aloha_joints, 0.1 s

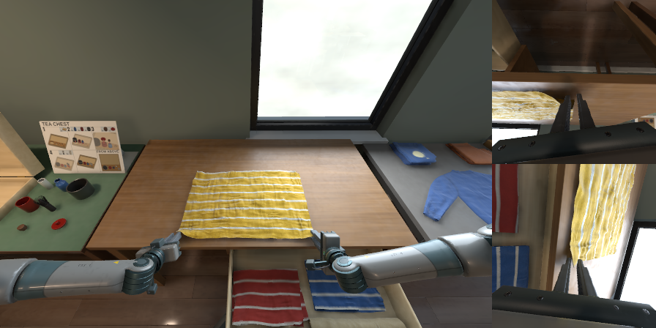R joints 52 54 -119 126 -18 -74 22, 462 -281 829, 72 0 -70, 70 0 72, 15. L joints 36 59 -98 126 -18 -69 111, 458 292 829, 72 0 -70, -12 99 -12, 16. Torso joints 850. Base. Head 0 45. Camera 136 0 1578, 70 0 -71, 0 -100 0
[0.624, 1.026, -1.713, 2.204, -0.323, -1.212, 1.935, 0.12, 0.907, 0.950, -2.068, 2.204, -0.313, -1.296, 0.382, 0.12, 0.850, 0.000, 0.000, 0.000, 0.001, 0.787]

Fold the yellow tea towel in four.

[0.604, 1.069, -1.715, 2.265, -0.326, -1.235, 1.933, 0.12, 0.895, 0.983, -2.075, 2.272, -0.319, -1.329, 0.364, 0.12, 0.850, 0.000, 0.000, 0.000, 0.001, 0.784]
